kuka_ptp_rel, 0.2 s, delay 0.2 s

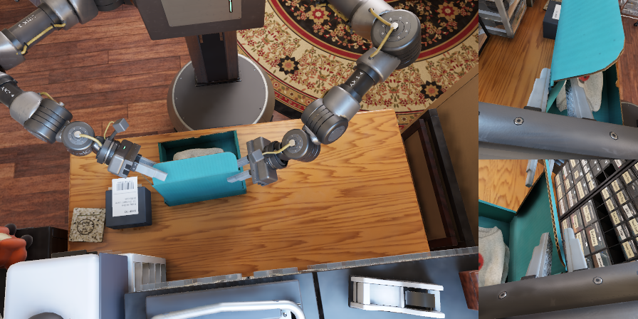R joints 100 56 -99 113 -18 8 -144, 604 -147 271, 41 84 -36, 64 2 77, 18. L joints 109 29 -118 94 -13 26 -96, 611 24 215, 6 -82 -57, -100 -2 -8, 22. Torso joints 628. Base. Camera 862 39 1160, -29 1 -96, 12 99 -3

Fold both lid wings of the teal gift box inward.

R: PTP_REL {A1 0.35, A2 0.57, A3 0.12, A4 0.45, A5 -0.30, A6 0.21, A7 0.18}
R: GRIP(24.4)
L: PTP_REL {A1 0.05, A2 0.04, A3 0.00, A4 0.13, A5 -0.01, A6 -0.08, A7 0.02}
L: GRIP(21.5)
